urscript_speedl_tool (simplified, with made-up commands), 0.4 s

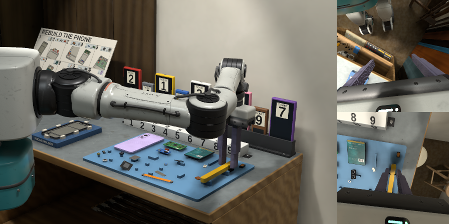R 172 598 1418, 0 100 0, 78 0 -62, 26. L -620 459 1490, 0 100 0, -100 0 -3, 128. Camera 639, 0 31 95, 100 -1 0

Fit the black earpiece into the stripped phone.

right: speedl(in_tool([0.000, 0.001, -0.019, 0.00, 0.00, 0.00]), a=5)
right: rq_move(203)
left: speedl(in_tool([0.000, 0.000, 0.000, 0.00, 0.00, 0.00]), a=5)
left: rq_move(0)
